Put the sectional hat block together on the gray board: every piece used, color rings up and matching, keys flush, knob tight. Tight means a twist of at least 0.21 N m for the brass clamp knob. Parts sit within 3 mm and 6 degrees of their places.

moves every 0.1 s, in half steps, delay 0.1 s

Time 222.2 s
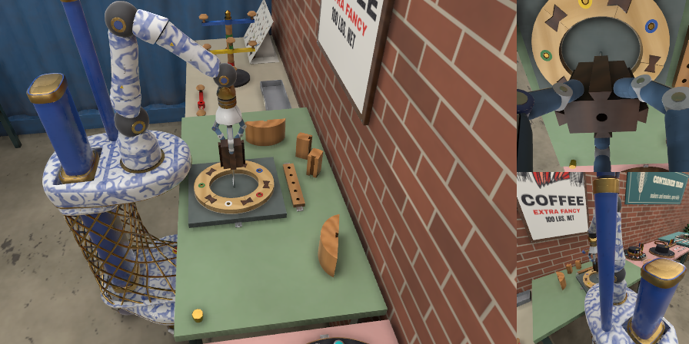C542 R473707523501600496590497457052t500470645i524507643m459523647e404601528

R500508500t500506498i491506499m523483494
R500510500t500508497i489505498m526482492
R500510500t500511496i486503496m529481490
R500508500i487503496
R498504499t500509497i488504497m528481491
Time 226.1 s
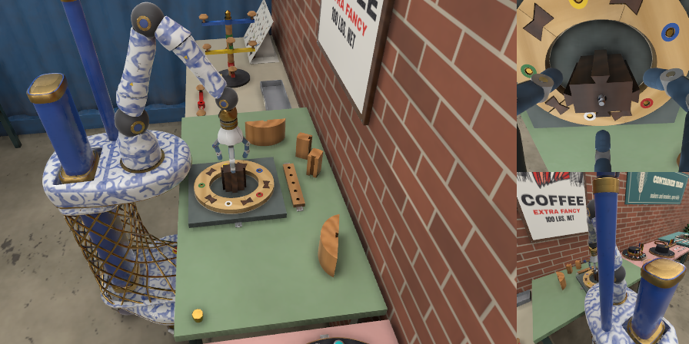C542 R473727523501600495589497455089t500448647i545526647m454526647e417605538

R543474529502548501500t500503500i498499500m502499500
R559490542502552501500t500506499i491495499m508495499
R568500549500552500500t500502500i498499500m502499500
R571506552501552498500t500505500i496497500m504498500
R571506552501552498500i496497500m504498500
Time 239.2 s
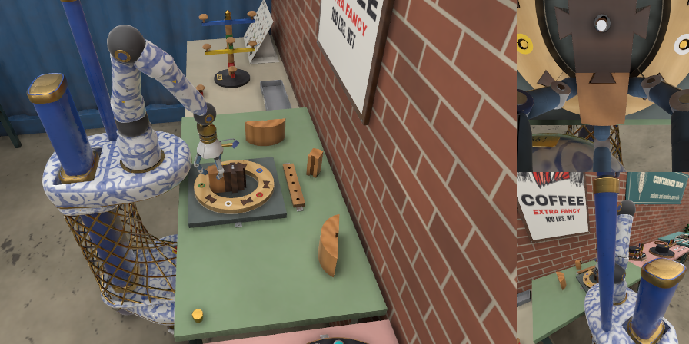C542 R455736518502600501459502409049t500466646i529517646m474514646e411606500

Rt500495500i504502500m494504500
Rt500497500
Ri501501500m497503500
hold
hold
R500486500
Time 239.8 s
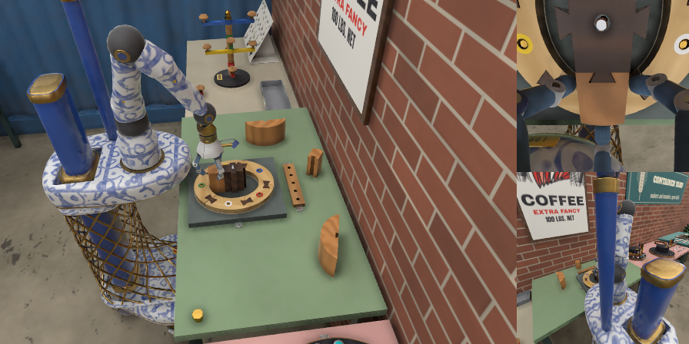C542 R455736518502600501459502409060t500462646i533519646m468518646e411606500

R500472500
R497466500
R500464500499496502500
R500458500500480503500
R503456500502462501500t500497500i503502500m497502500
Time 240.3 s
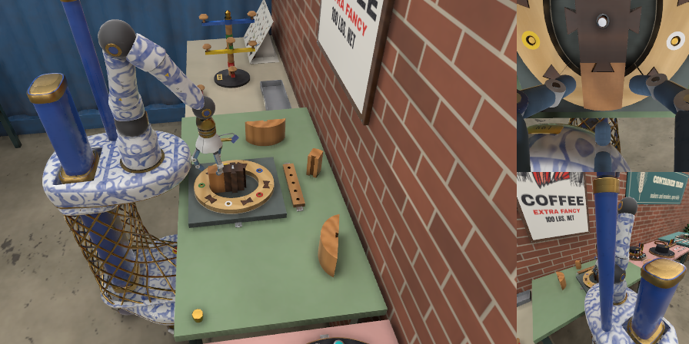C542 R455729518501600500460501408060t500462646i533519646m467519646e405604504

R516460503502444501500
R532466508502430501500
R552482516500426500500e540528440
R565496519500426500500e568536441
R572504522499426502500e581544444
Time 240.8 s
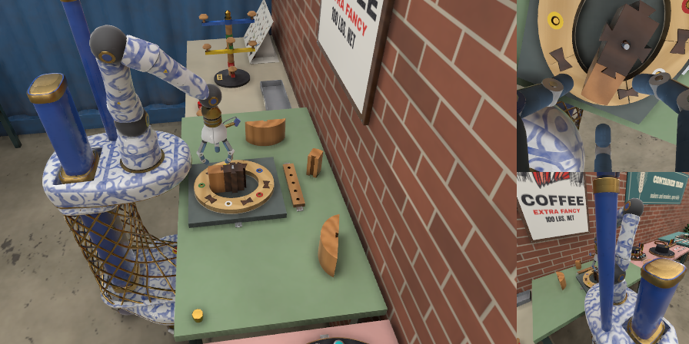C542 R461720519500600501511501401066t500459646i535521646m465521646e403606495

R572504522499426502500
R572504522500426500500
R571504521500426500500
R571504521498426499500
R571504521498426499500
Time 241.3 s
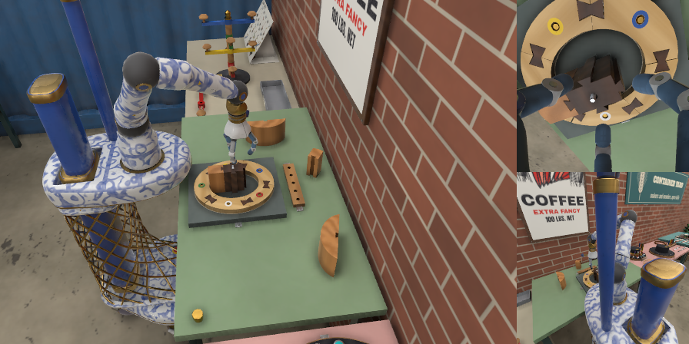C542 R482721526497600500577502436066t500459646i535521646m465521646e429622482

R572504522498426499500
R572504522498426499500
R572504522500424497500
R569502522501426498500
R569502522498426499500
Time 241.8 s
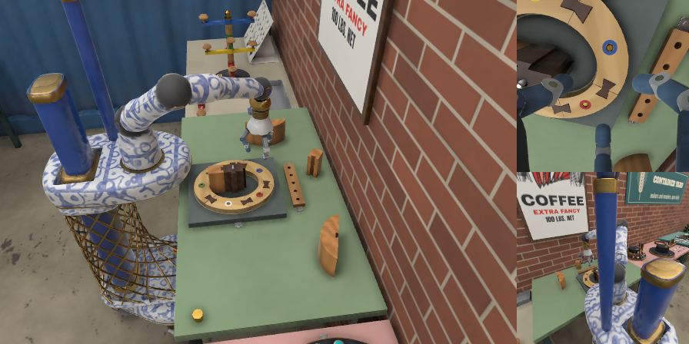C542 R502722531498600498600502500066t500459646i535521646m465521646e446637483

R571504521498426499500
R571504521500426497500
R571502521500426497500
R571502521500424497500
R572504522500424497500
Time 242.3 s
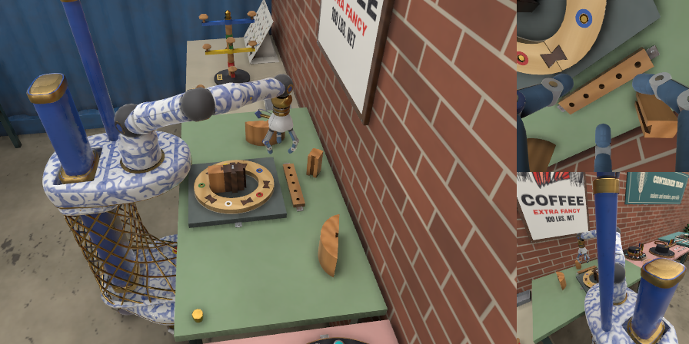C542 R521723537500600496577503564066t500459646i535521646m465521646e459649490

R571504521498426496500
R571502521498426496500
R571502521500424497500
R572504522500424497500
R569506519501426496500
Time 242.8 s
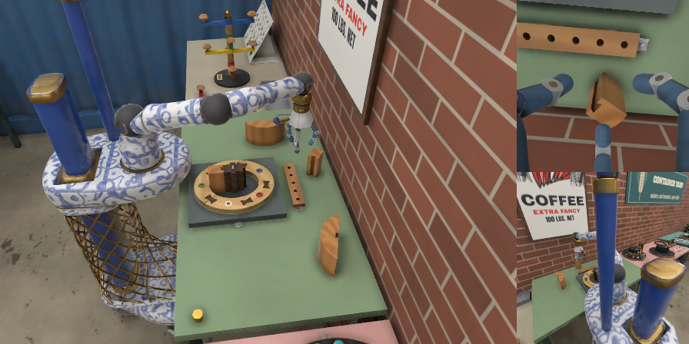C542 R540724542502600497518502598066t500459646i535521646m465521646e469661505

R562510519501426496500
R548520513501430496500
R534528509501436496500
R519528505501452496500
R509522502500468497500
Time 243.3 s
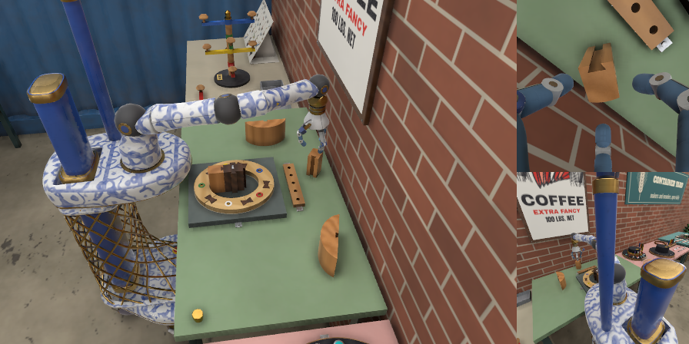C542 R552730546504600501457501590066t500459646i535521646m465521646e474670517

R504512501500482497500
hold
R500500500
hold
R498502499
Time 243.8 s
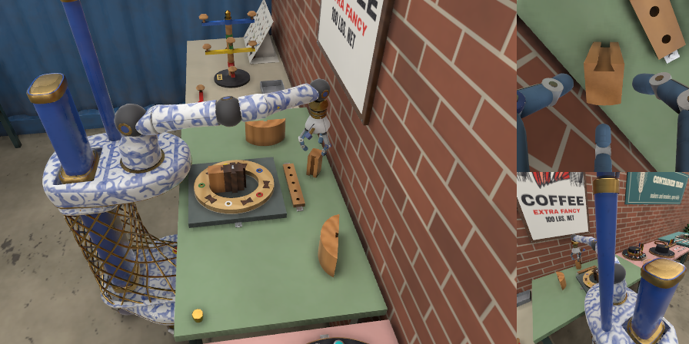C542 R553732547505600501447502585066t500459646i535521646m465521646e474671517

R498512499
R500524500
R502530501
R500528500
R497526500
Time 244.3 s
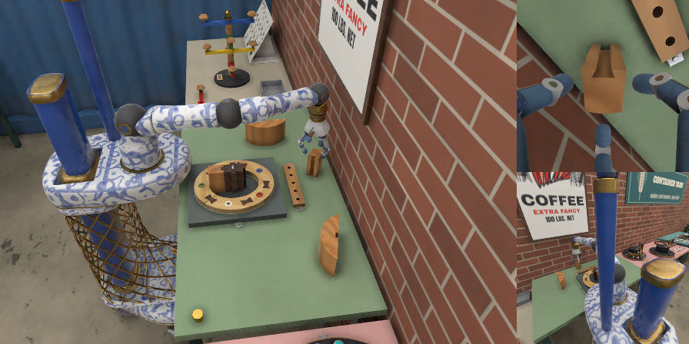C542 R553737547505600501447502585066t500459646i535521646m465521646e474674516

R500522500
R500512500
hold
hold
Rt500502500i498499500m501499500
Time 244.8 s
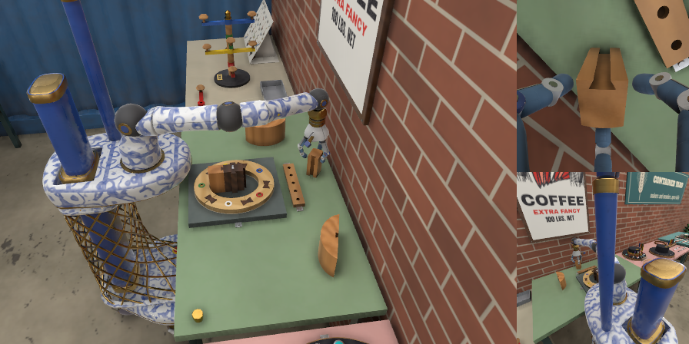C542 R553741546505600501447502585066t500459646i535521646m465521646e474675515

Rt500508500i493496500m506496500
Rt500512500i490494500m509494500
Rt500512500i490494500m509494500
Rt500510500i490494500m509495500
Rt500503499i496497499m504498499
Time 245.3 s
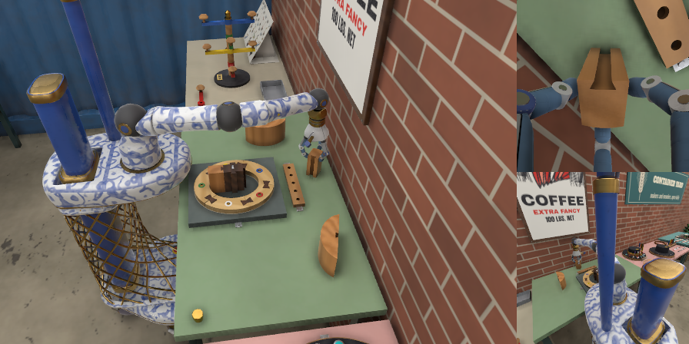C542 R553741546505600501447502585049t500469647i528517647m471516647e474675515

Rt500511495i486491493m514492494
Rt500519491i476485487m524486488
Rt500522490i474484486m526486487
R500492500t500521491i476484487m523487489
R500482500499502502500i477482487m520490491
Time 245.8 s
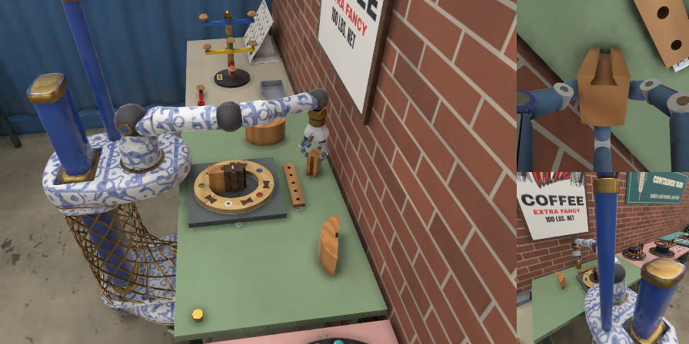C542 R553741547505600501447502585042t500470646i525517646m476513644e474675515

R500462500497510500500m519490491
R494444498498518499500i477481487
R467438487500524500500
R440440475499530502500
R419444466499534502500i478480487e460428409
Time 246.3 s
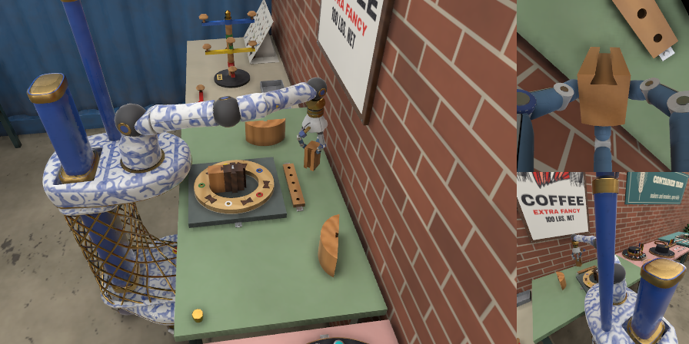C542 R547728544505600498463504593042t500470646i525517646m476513644e471665508

R408448465500534503500
R403452461499534504500
R403452461499536504500
R405452462499536504500
R406450463502534504500i478479487m518490492
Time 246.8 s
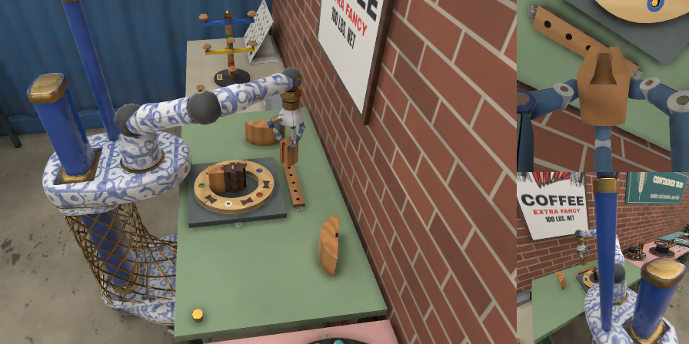C542 R522715534504600496494505600042t500470646i526516646m477513644e456647487

R405450462501534506500
R406452461499536504500
R408452462499534504500
R414460467501532506500
R436486474501530506500
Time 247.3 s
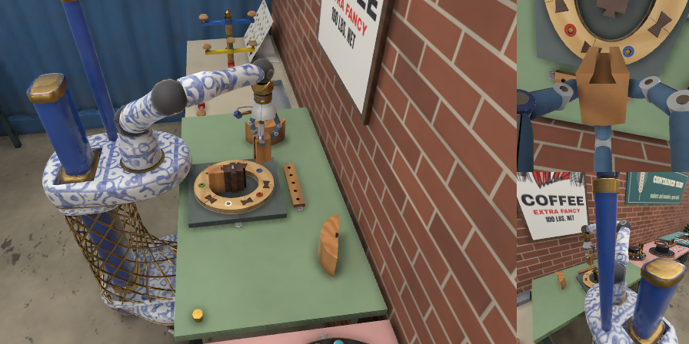C542 R497703524501600495525505597042t500470646i527515646m478513644e435632476

R460514483500528503500t500521491i478479486m517491492
R481528492500520503500e493504489
R493528497500510503500m516491493
R500518500
hold
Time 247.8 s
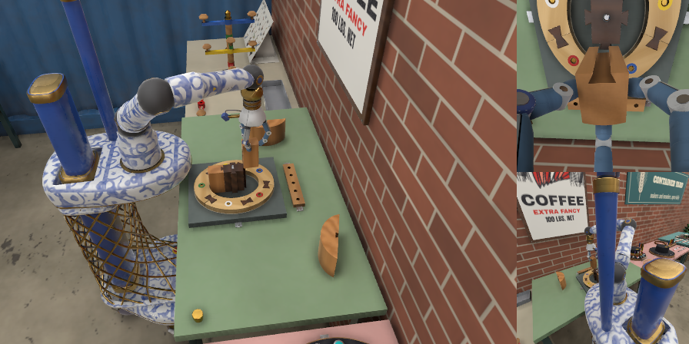C542 R492709522498600495539505592042t500470646i527515646m478514644e431631474

hold
Rm514490493
R500500500500502500500
R497502497503506497500
R494504495504510495500i477479486m514491494
R495504493503508497500
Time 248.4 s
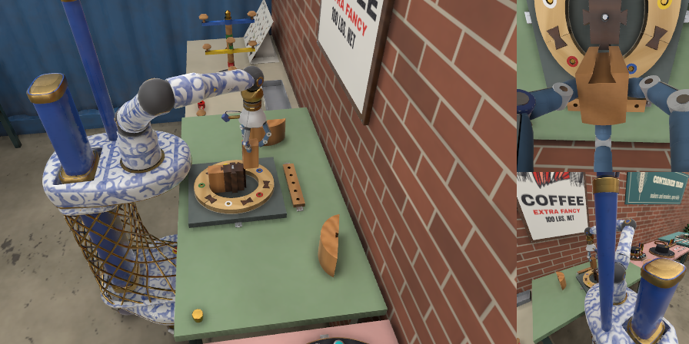C542 R492709522499600496542504591042t500470646i527515646m478513644e430631473

R498506499
R502508501
R500508500t501521491m513491494
R500510500
R500510500
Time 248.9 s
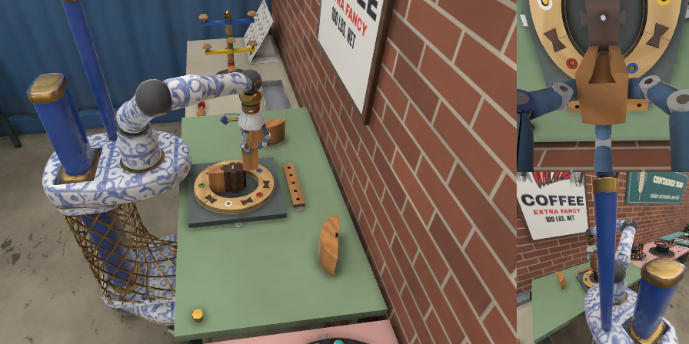C542 R491712521500600497544503590043t500469646i527515646m478513644e430632472

R500514500
R499554502t501522491i477478485m512491495
R497604503500498500500
R497594503
R497544500t501521492i477478486m511491495
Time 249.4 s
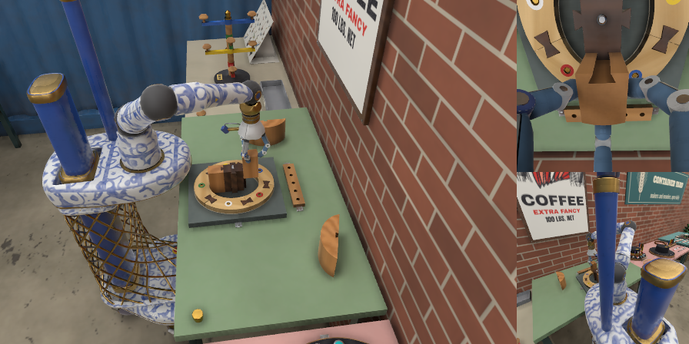C542 R491727522500600497543503590043t500469646i527515646m477513645e436637471

R497512500
R498508499
R500510500t501521491i476477485m511492495
R500510500t501522491
R500510500
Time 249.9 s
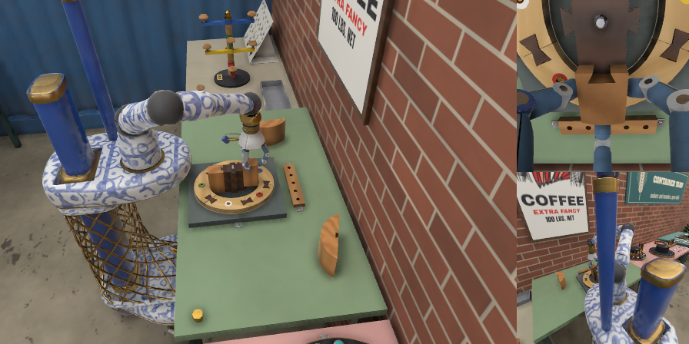C542 R491732522500600497543503590043t500469646i527515646m477513645e437639471

R500512500t501522491i478478485m510492495
R500512500
R499510502
R500510500
R500508500t501512496i486489494m505496498
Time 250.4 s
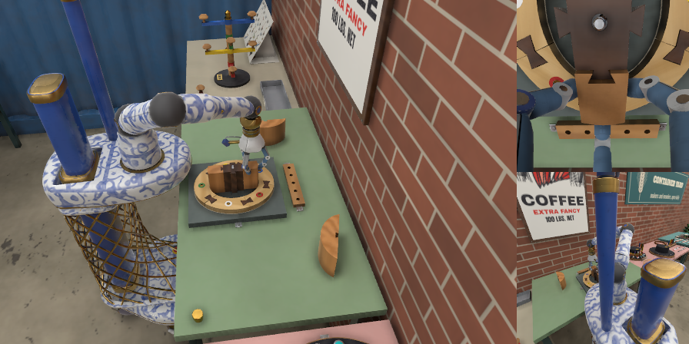C542 R491735522500600497543503590043t500469646i527515646m477513645e438640471

Rt500501500i499499500m501500500
Rt500499500i501500500m499500500
Rt500499500i501500500m499501500
Rt500498500i501500500m498501500
Rt500498500i502500500m498501500
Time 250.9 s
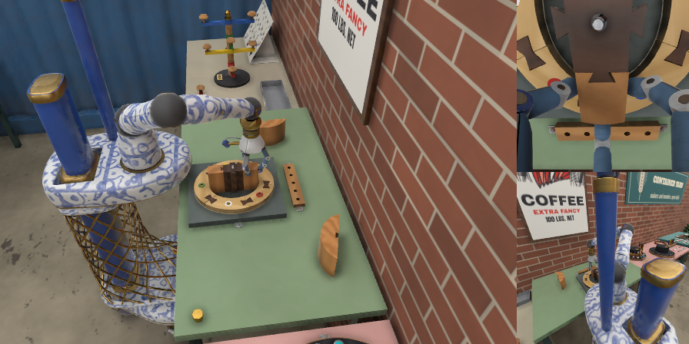C542 R491736522500600497543503590048t500466646i529517646m475514645e438640471

Rt500495500i505502500m494504501
Rt500495500i506503500m493504501
Rt500497500i503502500m494504501
Rm496503501
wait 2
R500484500
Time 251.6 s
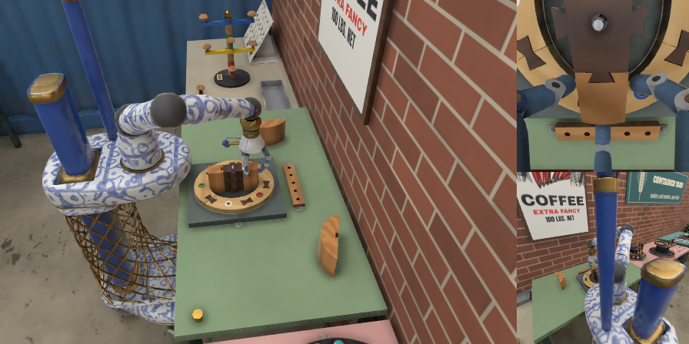C542 R491736522500600497543503590061t500461646i534519646m468519646e438640471

R500466500e487492497
R500448500
R500440500
R500438500
R500444500t500497500i502502500m497502500
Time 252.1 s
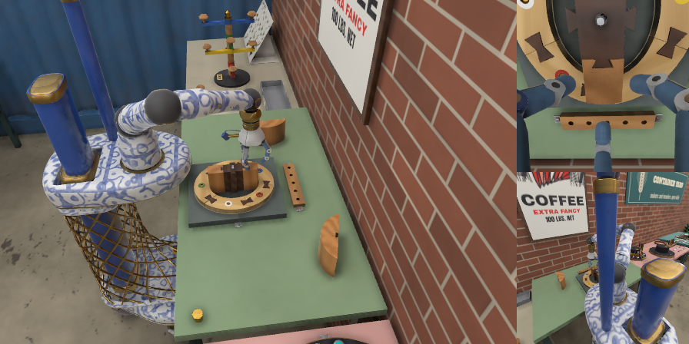C542 R491724522500600497543503590061t500461646i534519646m467519647e433635472

R500458500t500492500i507505500m492504500
R500472500t500491500i508505500m492505500
R500486500
R500494500
hold
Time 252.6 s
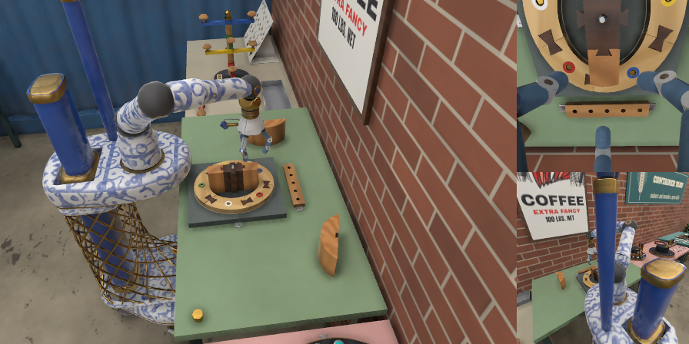C542 R491716522500600497543503590078t500453646i541524646m460524647e431633472

Rm499500500
hold
R505486497503502497500
R515454491502508488500
R523412485501516480500
R525370484501522470500e427438521
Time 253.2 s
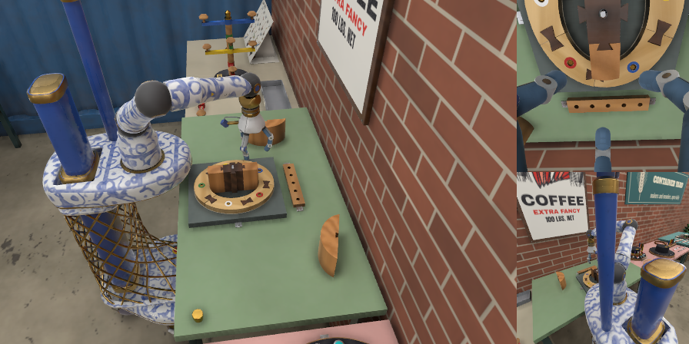C542 R493709520506600498547499588079t500452646i541524646m459524647e426628473

R524334489502524463500e406422537
R514316501500526459500e397416561
R504316527495524458500e400418586
R496334556493518461500e412426609
R493364582489514468500e431438624
